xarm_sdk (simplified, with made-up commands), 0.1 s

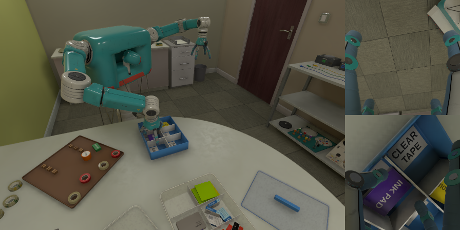R 445 -211 57, -27 26 -93, 52 85 9, 55, tips 0 -34 123, 82 0 119, 0 34 123, -80 0 120. L 364 455 275, 0 0 -100, 0 -100 0, 126, tips 0 73 123, 73 0 123, 0 -73 123, -73 0 123. Base. Camera 937 -741 645, -47 68 -56, 82 57 0
right.set_servo_cartesian([444.5, -210.6, 57.2, 174.7, -21.7, 150.3])
right.set_gripper_position(371)
right.move_thumb(0.0, -34.2, 123.1)
right.move_index(82.2, 0.0, 119.4)
right.move_middle(0.0, 34.2, 122.7)
right.move_ring(-80.2, 0.0, 119.8)
left.set_servo_cartesian([363.6, 455.1, 275.2, -179.9, 0.0, 0.1])
left.set_gripper_position(850)
left.move_thumb(0.0, 72.7, 123.1)
left.move_index(72.8, 0.0, 123.1)
left.move_middle(0.0, -72.8, 123.1)
left.move_ring(-72.8, 0.0, 123.1)
base.move(0.0, 0.0, 0.0)

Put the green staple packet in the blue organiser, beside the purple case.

right.set_servo_cartesian([444.3, -211.0, 87.8, 174.7, -21.7, 150.3])
right.set_gripper_position(348)
right.move_thumb(0.0, -31.2, 123.1)
right.move_index(96.2, 0.0, 108.4)
right.move_middle(0.0, 31.2, 122.7)
right.move_ring(-96.2, 0.0, 108.8)
left.set_servo_cartesian([363.3, 455.2, 275.3, -179.9, 0.0, 0.1])
